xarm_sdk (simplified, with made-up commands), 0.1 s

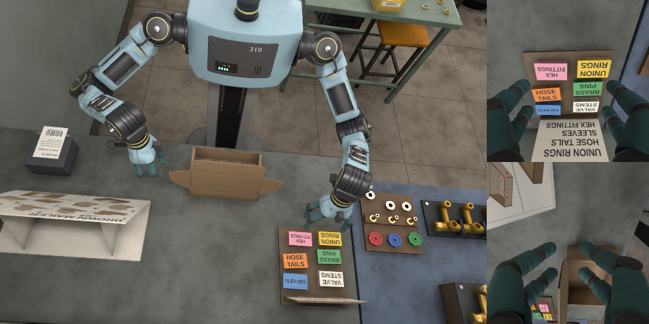R 424 -221 185, 5 17 -98, -100 1 -5, 26, tips 18 -21 131, 19 21 131, -19 22 131, -19 -21 132. L 538 283 152, 17 0 -99, 1 100 0, 89, tips 19 53 131, 19 -53 131, -19 -53 132, -19 53 131. Base. Camera 832 -50 1062, -45 9 -89, -4 99 12
right.set_servo_cartesian([423.9, -221.4, 185.3, -177.0, 9.8, -89.8])
right.set_gripper_position(196)
right.move_thumb(18.5, -20.9, 131.1)
right.move_index(18.6, 21.0, 131.3)
right.move_middle(-18.6, 21.5, 131.5)
right.move_ring(-18.6, -21.3, 131.7)
left.set_servo_cartesian([538.0, 283.1, 152.2, 179.8, 9.7, 179.7])
left.set_gripper_position(680)
left.move_thumb(18.7, 53.0, 131.2)
left.move_index(18.6, -52.5, 131.4)
left.move_middle(-18.6, -53.1, 131.5)
left.move_ring(-18.6, 52.6, 131.0)
base.move(0.0, 0.0, 0.0)

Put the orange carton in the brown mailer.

right.set_servo_cartesian([423.8, -221.5, 184.5, -177.1, 9.9, -89.8])
right.set_gripper_position(197)
right.move_thumb(18.5, -20.4, 131.4)
right.move_index(18.6, 20.9, 131.3)
right.move_ring(-18.6, -21.2, 131.8)
left.set_servo_cartesian([545.9, 276.2, 147.2, 180.0, 9.4, 180.2])
left.set_gripper_position(685)
left.move_thumb(18.7, 53.2, 131.2)
left.move_index(18.6, -52.9, 131.3)
left.move_middle(-18.6, -53.5, 131.4)
left.move_ring(-18.6, 53.0, 130.9)
base.move(0.2, 0.0, 0.0)
